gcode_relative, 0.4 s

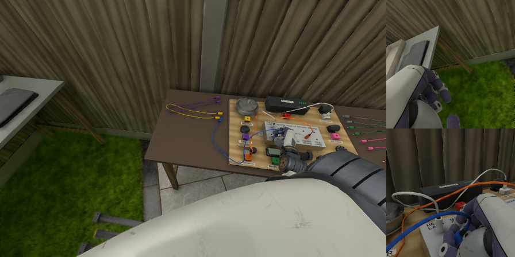R 343 -551 862, 76 -8 -65, 22 -90 37, 0, tips 23 45 105, 19 53 107, 6 46 61, -10 43 56, -22 42 51. L 389 471 1136, 1 0 -100, -100 1 -1, 10, tips 17 -29 107, 18 -65 108, 6 -43 74, -10 -40 66, -21 -40 59. Base. Head -22 55. Camera 115 -25 1475, 53 -22 -82, -38 -93 0

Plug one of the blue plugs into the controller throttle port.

T1 G91 G1 X-0.8 Y-1.3 Z7.0 A-0.3 B-0.4 C0.0 S0.0
T2 G91 G1 X0.0 Y0.0 Z0.0 A0.0 B0.0 C0.0 S10.0
